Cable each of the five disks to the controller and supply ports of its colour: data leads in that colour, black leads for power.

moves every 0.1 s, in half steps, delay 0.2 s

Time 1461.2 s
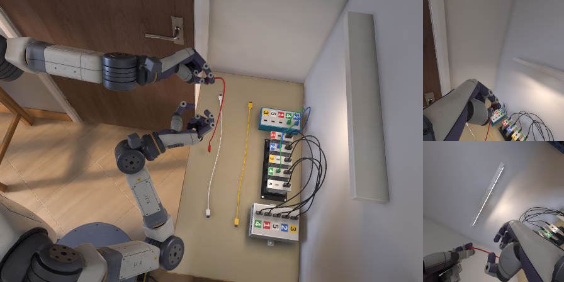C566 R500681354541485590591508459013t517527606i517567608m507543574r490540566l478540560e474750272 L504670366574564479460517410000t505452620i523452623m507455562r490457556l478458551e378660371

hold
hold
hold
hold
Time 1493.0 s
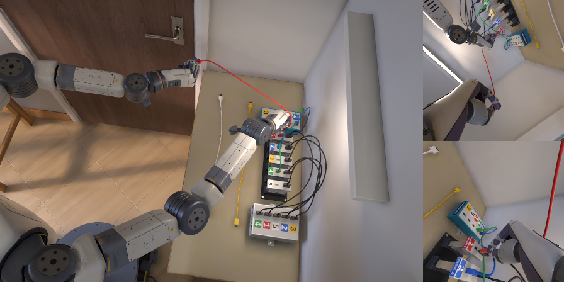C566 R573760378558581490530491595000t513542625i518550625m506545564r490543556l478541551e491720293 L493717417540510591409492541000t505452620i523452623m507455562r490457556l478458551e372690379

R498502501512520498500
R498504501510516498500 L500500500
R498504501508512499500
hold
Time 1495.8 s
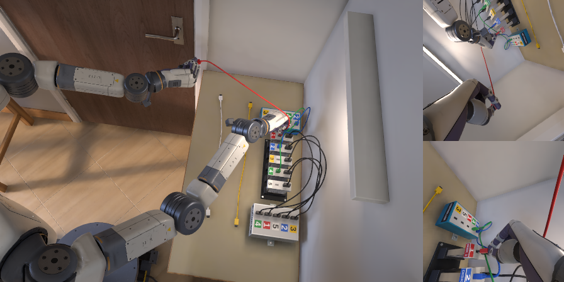C566 R572762378557581489547479586000t513542625i518550625m506545564r490543556l478541551e488723294 L493718417540510591409492541000t505452620i523452623m507455562r490457556l478458551e372690379

R500504500
R500504500
R500506500
R500508500
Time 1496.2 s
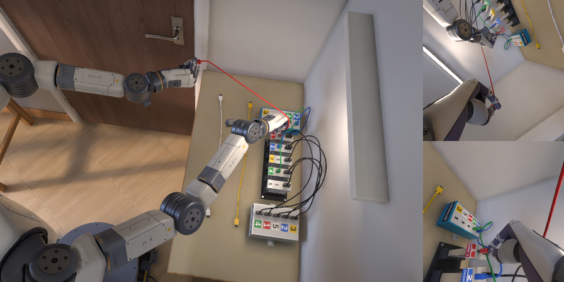C566 R572762378557581489547479586000t513542625i518550625m506545564r490543556l478541551e488723294 L493717417540510591409492541000t505452620i523452623m507455562r490457556l478458551e372690379

R502508499t503512496i501489496
R502508499t503514496i501487495
Rt504515495i502485494m500500499
Rt505517494i503484493
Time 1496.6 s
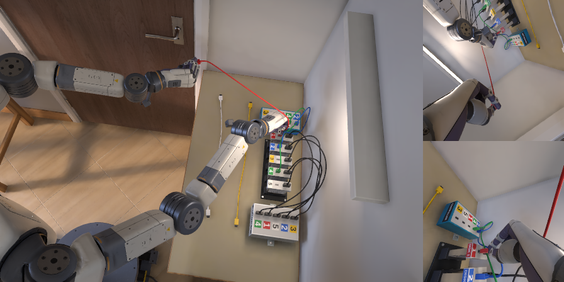C566 R572763378557581489547478586000t511542625i517550625m506545564r490543556l478541551e488723294 L493717417540510591409492541000t505452620i523452623m507455562r490457556l478458551e372690379

Rt505519493i503482492
Rt506520493
hold
hold
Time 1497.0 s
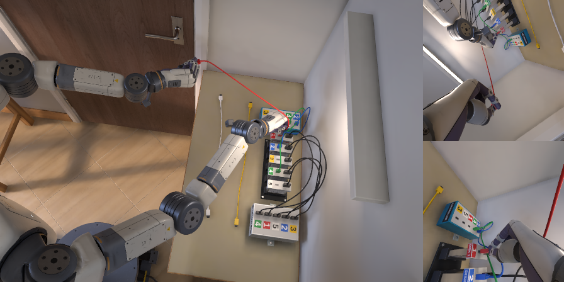C566 R572763378557581489547478586000t511543625i518549625m506545563r490543556l478541551e488723294 L493717417540510591409492541000t505452620i523452623m507455562r490457556l478458551e372690379

R501512497
R503520497
R504526494
R506530493
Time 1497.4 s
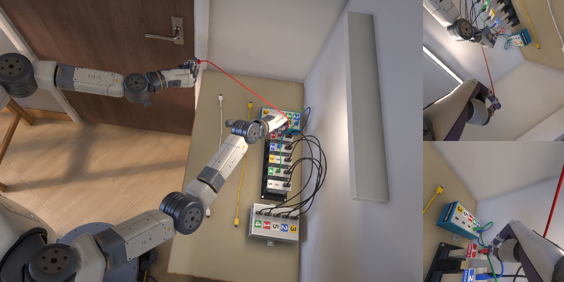C566 R572763378558581490546478586000t511543625i518550625m506545563r490543556l478541551e488723294 L493717416540510591409492541000t505452620i523452623m507455562r490457556l478458551e372690379

R508534493t506519493
R508538493i502481491
R509538490
hold
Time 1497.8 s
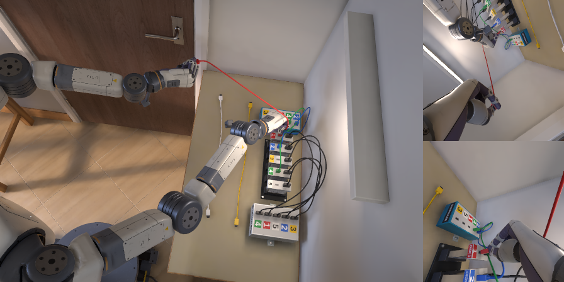C566 R572764379558581491546477586000t510544624i518550625m506545563r490543556l478541551e488723295 L492717416540510591409492541000t505452620i523452623m507455562r490457556l478458551e372690379

hold
hold
hold
R506534489
R506534487
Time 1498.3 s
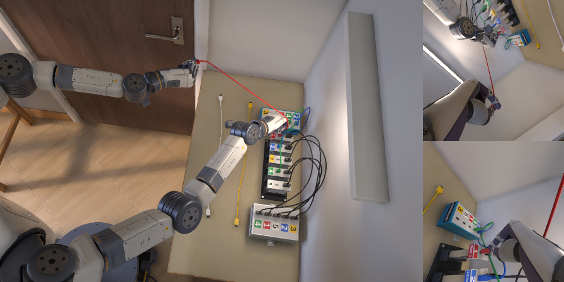C566 R572764378558581491546477586000t510545624i517551625m506545563r490543556l478541551e488723295 L492717416540510591409492541000t505452620i523452623m507455562r490457556l478458551e372690379

R508534486
R508534486
hold
hold
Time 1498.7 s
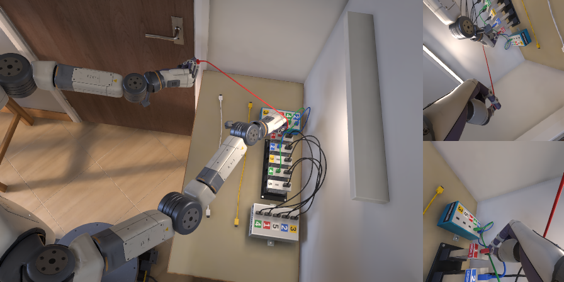C566 R572764378558581491546476586000t510545624i517551625m506545563r490543556l478541551e488724294 L492717416540510591409492541000t505452620i523452623m507455562r490457556l478458551e372690379

hold
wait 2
R504510494499502503500
R499496498501502502500
R499496498
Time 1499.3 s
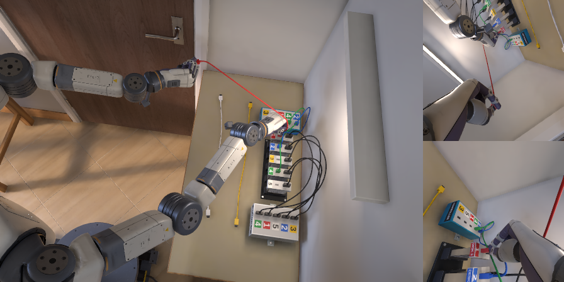C566 R572765378558581491546477586000t510544624i517550625m506545563r490543556l478541551e488725294 L492717416540510591409492541000t505451620i523452623m507455562r490457556l478458551e372690379

R499498498500500500500t506518493
R499500498t505511496i501489495m500500502r500499502l500500501
Rt505496499i499503499m500499504r500496504l501497503
Rt505487500i498513500m500499509r500498508l501498507
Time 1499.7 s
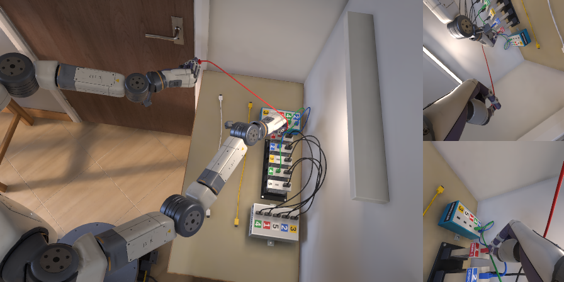C566 R572765378558581490547477585000t511544625i518550625m506545563r490543556l478542551e488725293 L493718417540510591409492541000t505452620i523453623m507455562r490457556l478458551e372690379

Rt504485500i498515500m500500507r500499507l500498507
Rt505485500i498517501m500500506l500500505
Rt503489500i499507501m500499503r500500502l500500504
Rt501498500i500501500m500500502r500500501
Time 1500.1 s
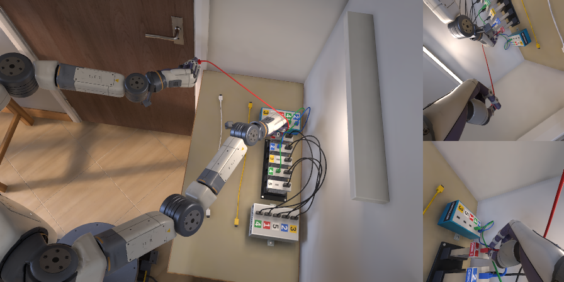C566 R572765378558581490547477585006t514532624i515562625m506544571r490540564l479539558e488725293 L494718417540510591409492541000t505452620i523452623m507455562r490457556l478458551e372690379

R497498499t499502500i500498500m500500501
R484494498
R464488497
R441478493e503532458
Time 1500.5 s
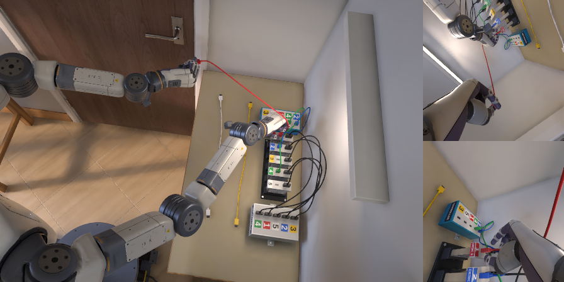C566 R571765377558581490547477585012t516528624i515566625m506544574r490540566l479539561e488726292 L493718417540510591409492541000t505452620i523453623m507455562r490457556l478458551e372690379

R422470487l500500499
R407462476 L500504496507502502500
R399454471500498504500 L504512488514504503500
R400450485501496519500l500500499 L507526478524508508500
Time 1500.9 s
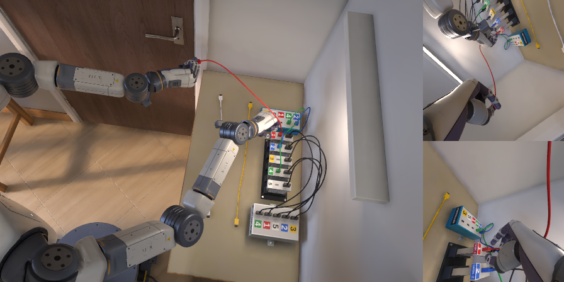C566 R559760376558581491546476585011t515528624i515565625m506544574r490540566l479539561e488734282 L493717417540510591409492541000t505452620i523453623m507455562r490457556l478458551e372690379

R409452510502494533500t500496500i500504500 L507536469536512510500
R427456533505492547500 L507546463547516510500
R441458542506490554500 L506552461553518509500
R448452531505490558500 L507552457559518509500e503546486
